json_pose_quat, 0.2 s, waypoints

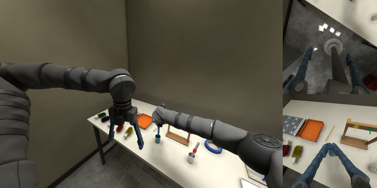R 694 182 995, 65 19 -74, 28 -96 0, 14. L 343 235 1134, 0 0 -100, 18 -98 0, 124. Camera 103 41 1466, 84 41 -36, 44 -90 0
{"right": {"position": [0.694, 0.182, 0.995], "rotation": [0.052, -0.924, -0.130, -0.357], "gripper": 0.014}, "left": {"position": [0.343, 0.235, 1.134], "rotation": [0.000, 0.996, 0.093, 0.000], "gripper": 0.124}}

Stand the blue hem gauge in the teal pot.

{"right": {"position": [0.697, 0.182, 0.983], "rotation": [0.050, -0.925, -0.131, -0.353], "gripper": 0.009}}
